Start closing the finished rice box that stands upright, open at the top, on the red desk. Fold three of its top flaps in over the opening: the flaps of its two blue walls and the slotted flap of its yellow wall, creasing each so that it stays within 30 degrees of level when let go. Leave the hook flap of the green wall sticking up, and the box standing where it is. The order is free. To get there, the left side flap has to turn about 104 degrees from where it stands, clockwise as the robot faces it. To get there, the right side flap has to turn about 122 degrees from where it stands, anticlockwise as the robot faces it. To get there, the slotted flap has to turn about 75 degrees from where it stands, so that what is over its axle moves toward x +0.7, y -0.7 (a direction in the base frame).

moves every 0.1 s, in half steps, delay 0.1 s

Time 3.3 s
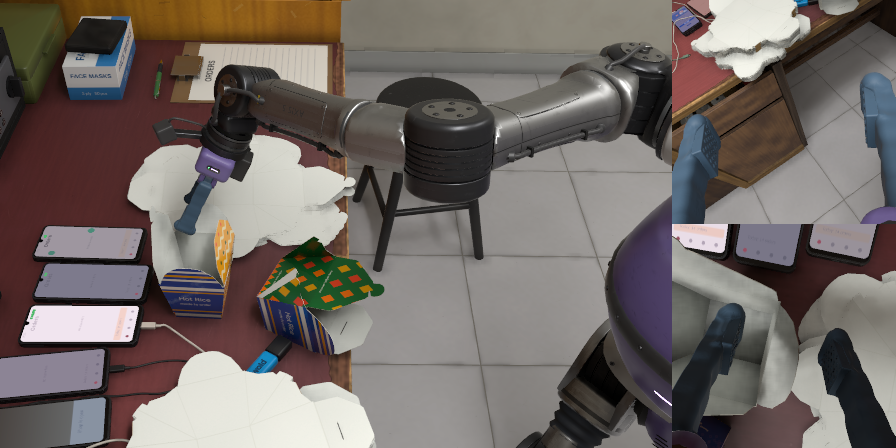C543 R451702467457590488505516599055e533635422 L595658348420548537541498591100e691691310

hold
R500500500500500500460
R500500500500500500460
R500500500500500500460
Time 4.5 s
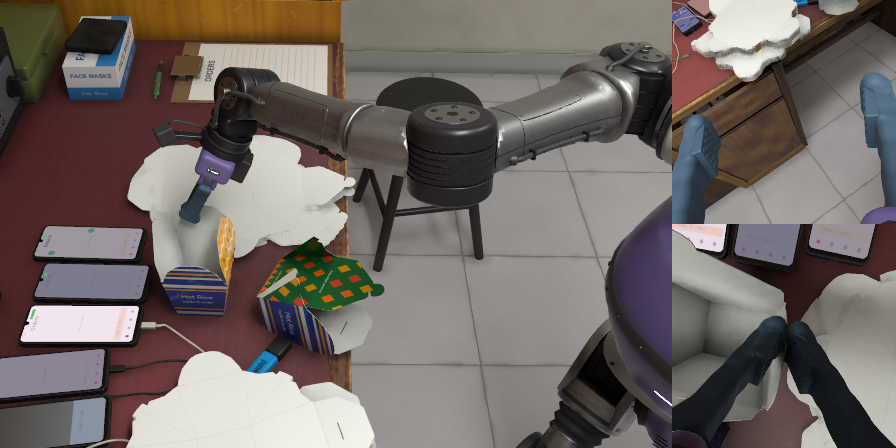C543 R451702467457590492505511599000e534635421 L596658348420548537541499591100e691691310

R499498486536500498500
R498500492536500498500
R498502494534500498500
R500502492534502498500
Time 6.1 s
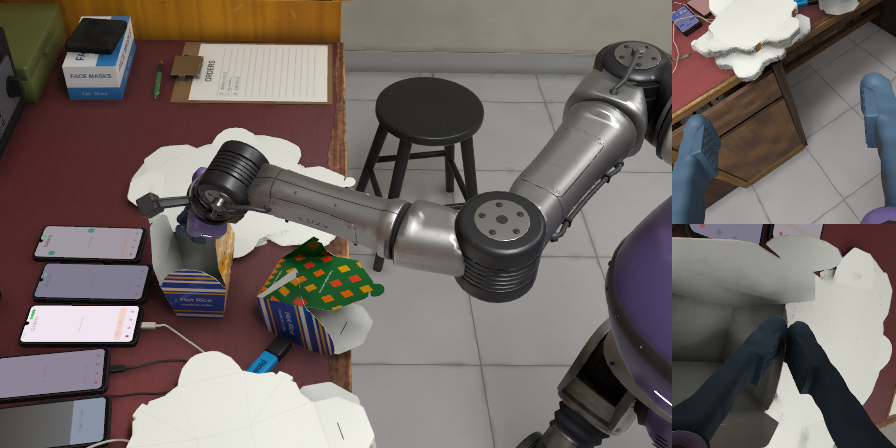C543 R451702462459580544503453588007e547656407 L596658348420548537541498591100e691691310

R502496502480496501540
R502496504472498501540
R500494504466498500540
R498482496466498500528
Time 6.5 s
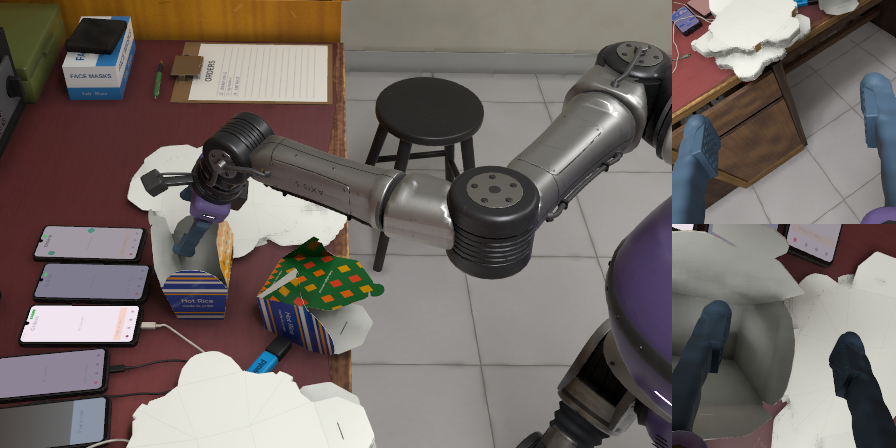C543 R451701463458587527502471596085e545648409 L596658348420548537541498591100e691691310

R499470486466500500500
R499470476466500500500
R500480470468500500500
R500492464468500500500
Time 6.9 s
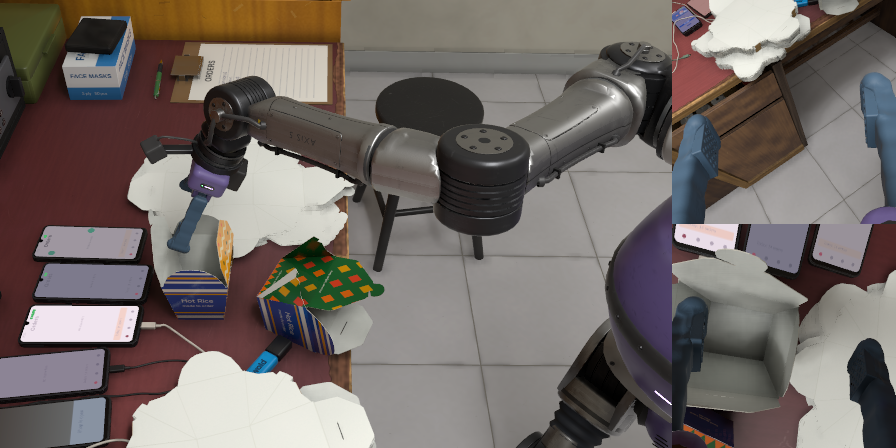C543 R451696459457590503501497600100e541637413 L596658348420548537541499591100e691691310

R500500460470500500500
R500508456480500501500
R498514456
R499518472512500499500
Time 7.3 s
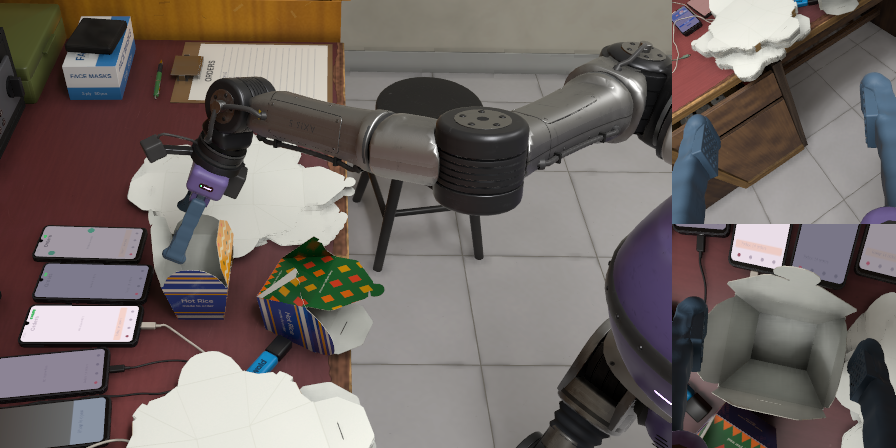C543 R451696450457589487501515599100e540632414 L596658348420548537541499591100e691691310

R498520492526500499500
R500522508522500499500
R501520516512500499500
R499512514
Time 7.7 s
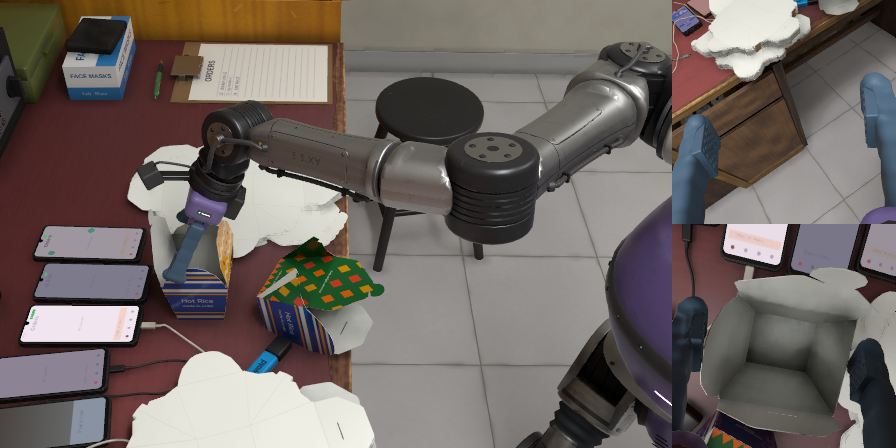C543 R451701448458591500501501600100e543638410 L596658348420548537541498591100e691691310

hold
R500500500
hold
R500500500500500500490
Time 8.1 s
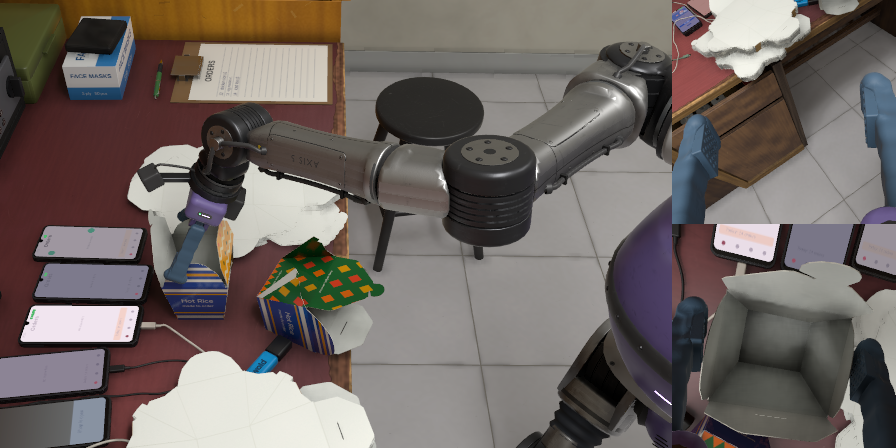C543 R450702450458591501501500600100e543639411 L596658348420548537541499591100e691691310

R502498504500500500490
R504496506500500500490
R502498506500500500490
R500502504500500500490
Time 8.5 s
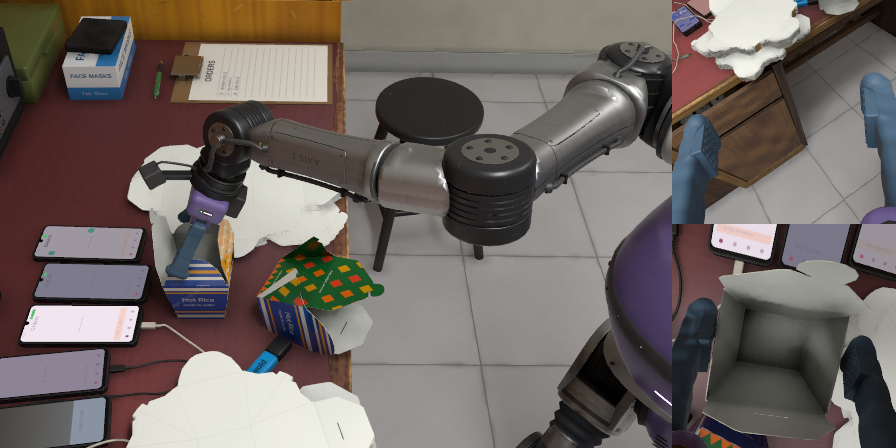C543 R451701451458591501501500600085e543638411 L596658348420548537541499591100e691691310

R500506504500500500473
R500510502
R500512500
R500514500
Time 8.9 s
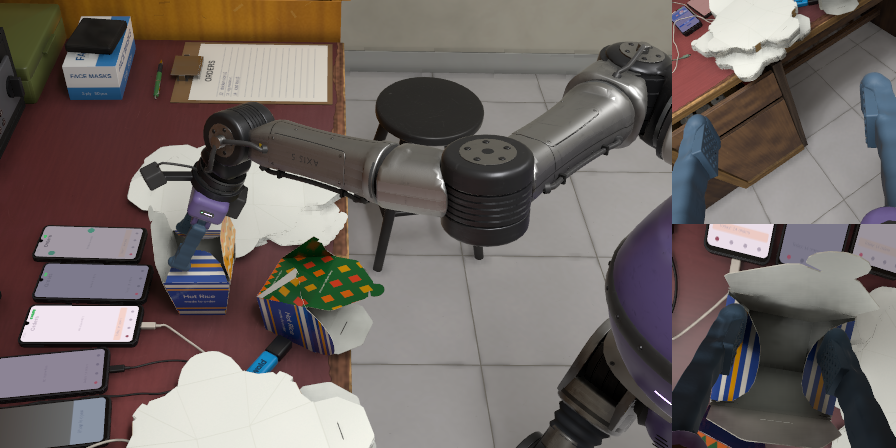C543 R451703451458591501501500600053e542639411 L596658348420548537541499591100e691691310

R500518500e498502502
R500518500
hold
R500504500
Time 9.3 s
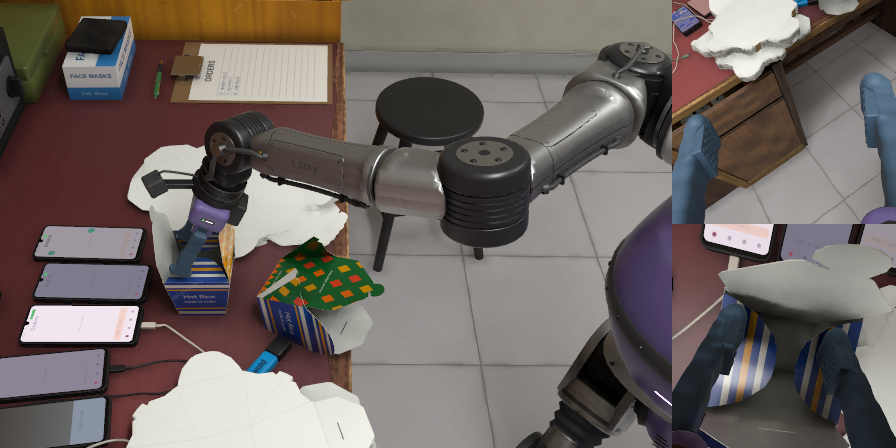C543 R451706451458591500501500600053e542640411 L596658348420548537541499591100e691691310

hold
hold
hold
hold
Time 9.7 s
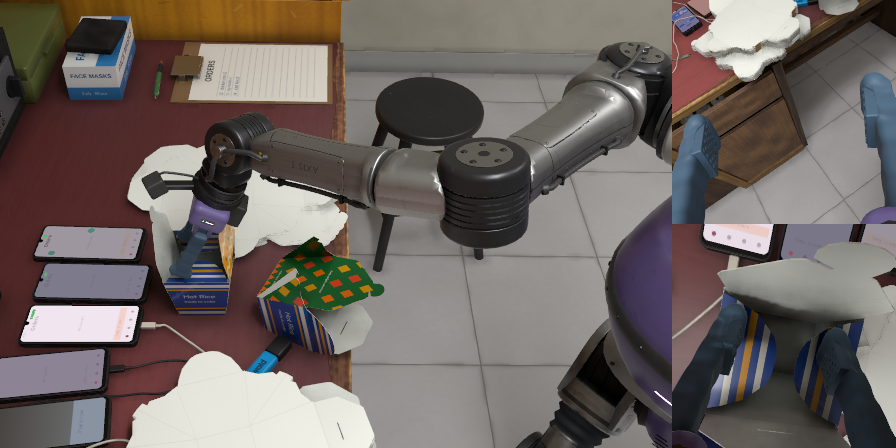C543 R451706451458591500501500600053e542640411 L596658348420548537541499591100e691691310

R506472506500494500462
R513442513500490500500
R528428509
R544434502500498500500
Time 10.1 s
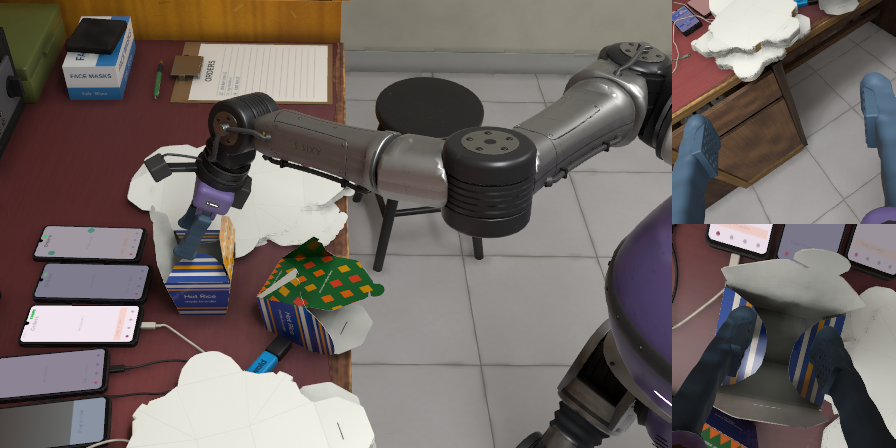C543 R453698453458591499497500600029e542636411 L596658348420548537541499591100e691691310

R558450501500498502500
R564474501500500504500
R550504503
R526528501
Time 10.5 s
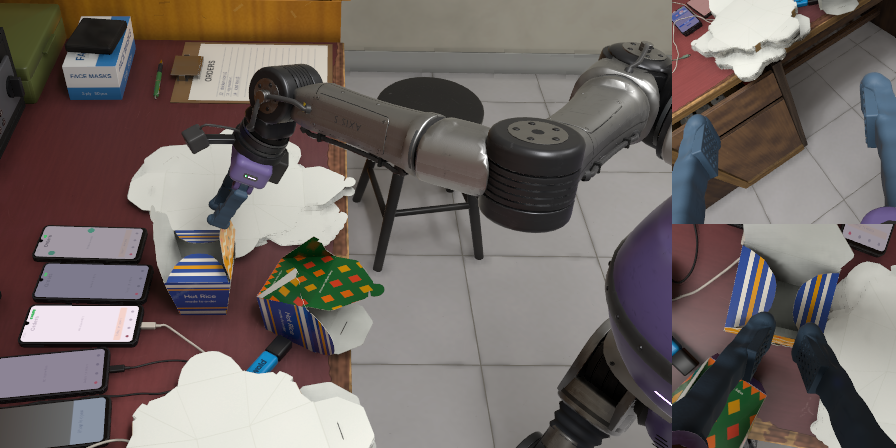C543 R465689453456590498496500600015e551629406 L596658348420548537541499591100e691691310

R496534502
R474526499
R466524498
R466528498
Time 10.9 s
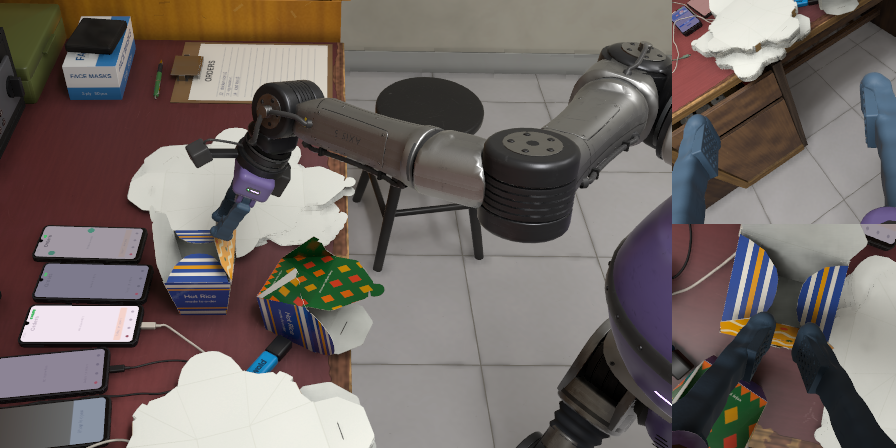C543 R464695453456590498497500600015e551632405 L596658348420548537541499591100e691691310

R468532500
R474534501
R482532499
R488528497e490510507
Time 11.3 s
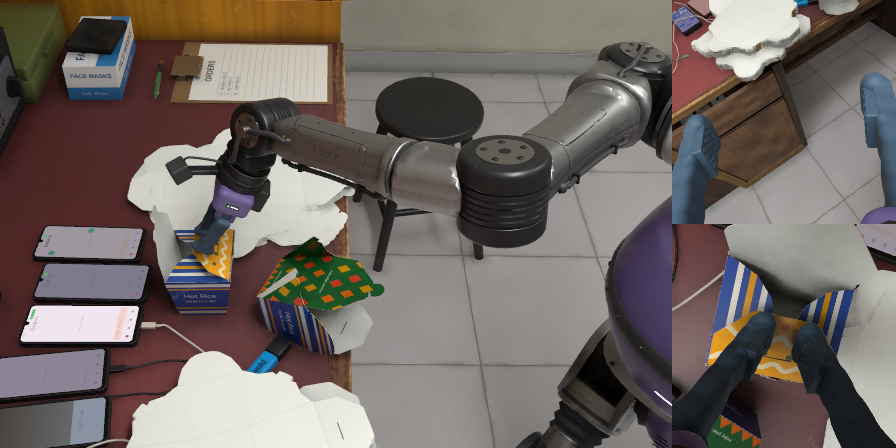C543 R457703453456590498497500600015e546637408 L596658348420548537541499591100e691691310

R494522500
R496516500
hold
hold
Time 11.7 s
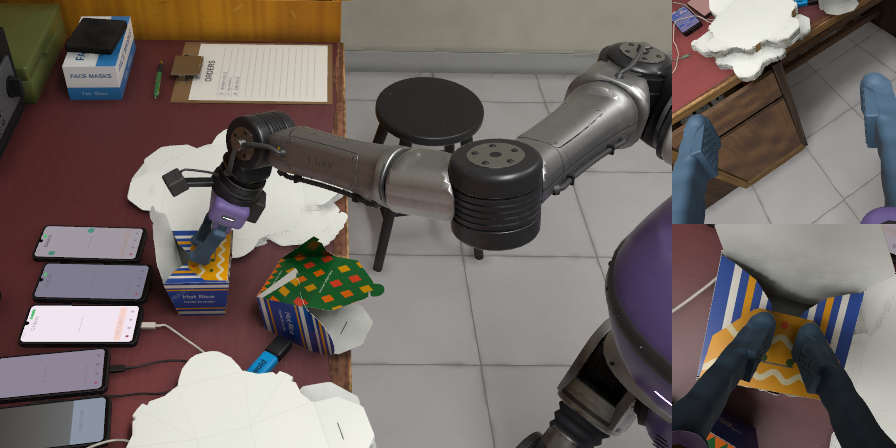C543 R456706453456590498497500600015e544639409 L596658348420548537541499591100e691691310

hold
R500470500500500498540
R504436500500500496540
R512410501500500498540
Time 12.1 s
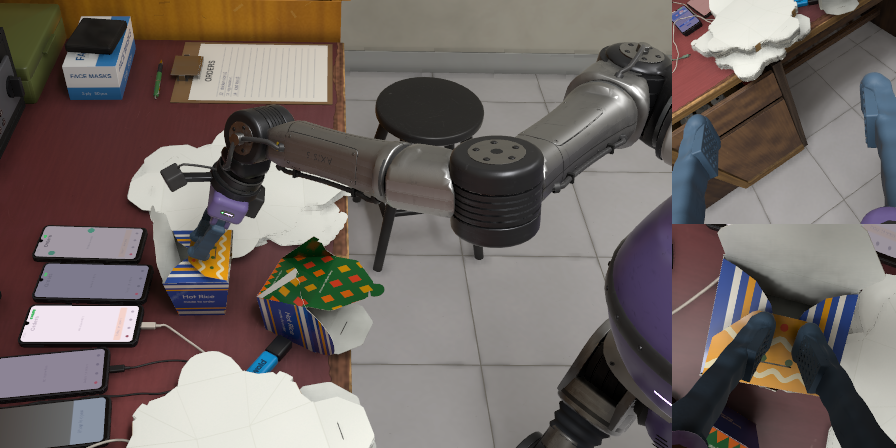C543 R456702453457590499497500600015e545638409 L595658348420548537541498591100e691691310

R518400501500500500540
R522400501500500500540
R524412501500500498540
R516446501500500498530
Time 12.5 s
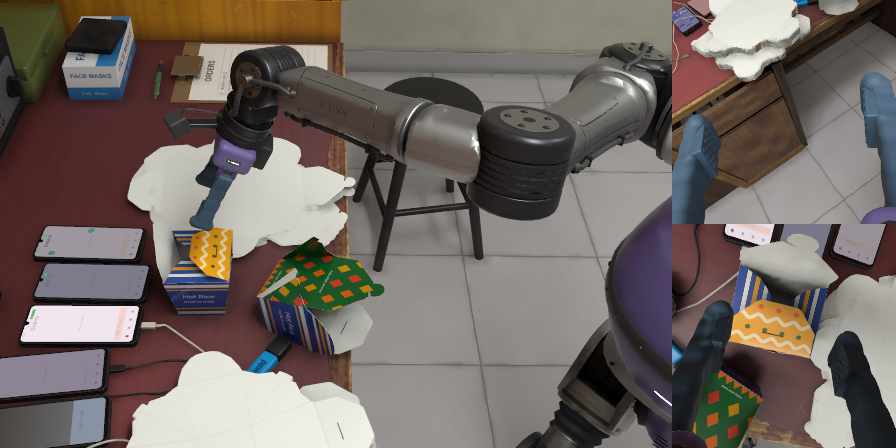C543 R460681453457590499497500600083e549627408 L596658348420548537541498591100e691691310

hold
hold
hold
hold
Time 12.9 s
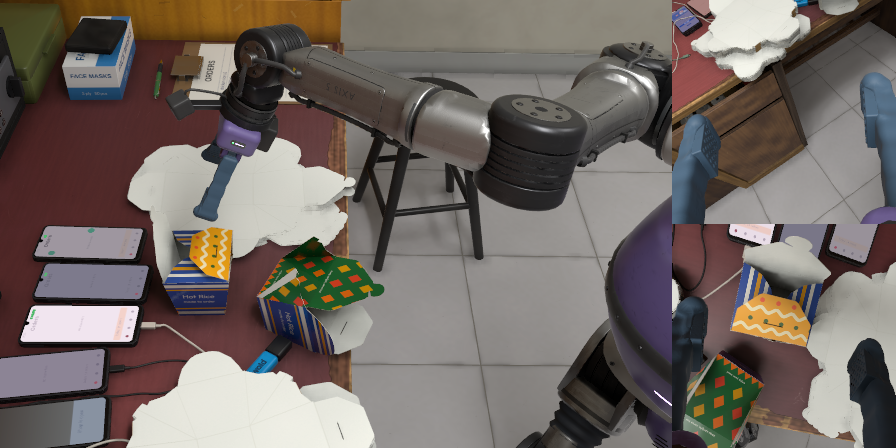C543 R461677453458591499497500600100e550624408 L595658348420548537541498591100e691691310

hold
R500500500
hold
hold
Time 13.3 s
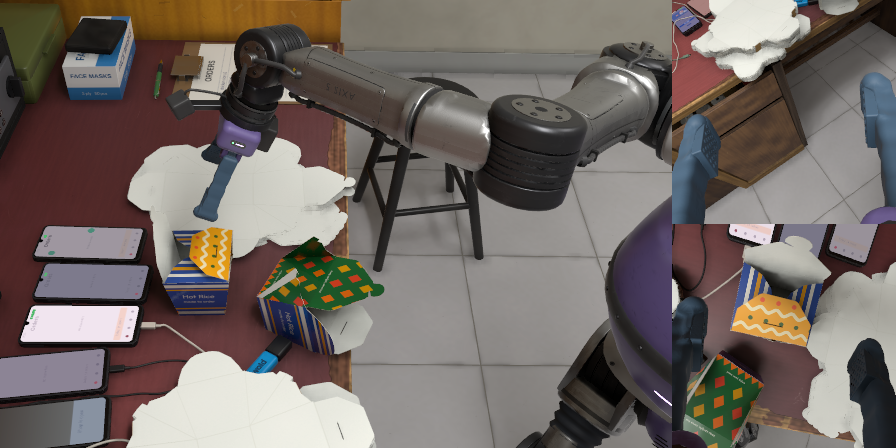C543 R462677453458591499497500600100e550624408 L596658348420548537541499591100e691691310

hold
hold
hold
hold
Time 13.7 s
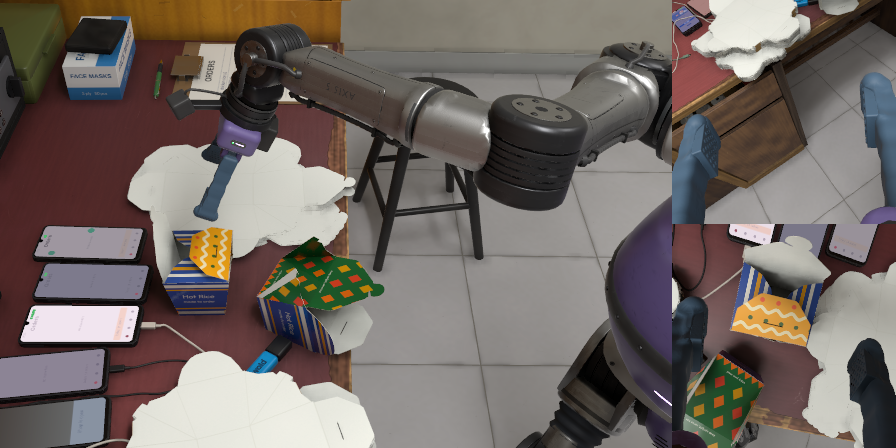C543 R462677453458591499497500600100e550624408 L596658348420548537541499591100e691691310

hold
hold
hold
hold
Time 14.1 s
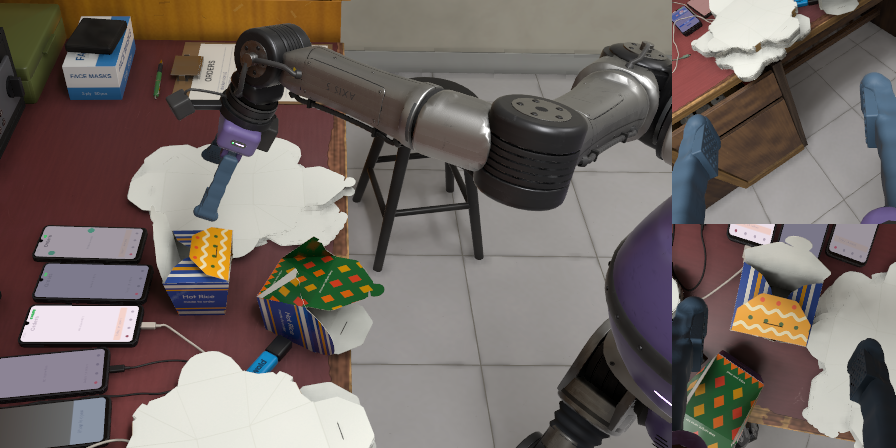C543 R462677453458591499497500600100e550624408 L596658348420548537541499591100e691691310

hold
hold
hold
hold
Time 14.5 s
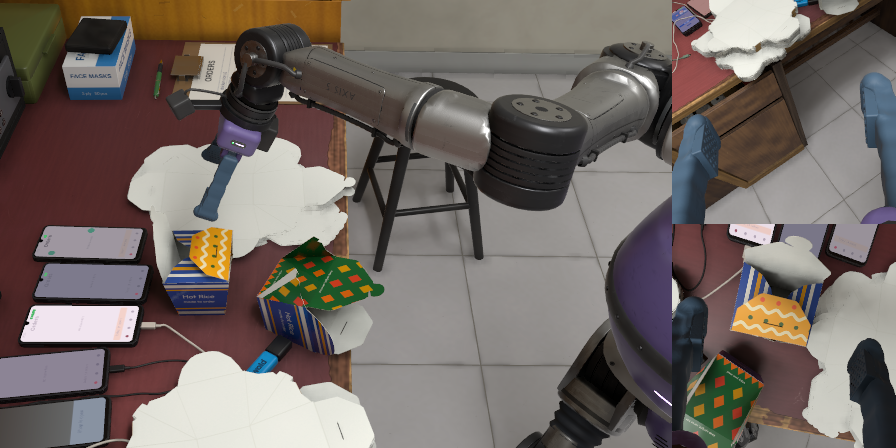C543 R462677453458591499497500600100e550624408 L596658348420548537541499591100e691691310

done
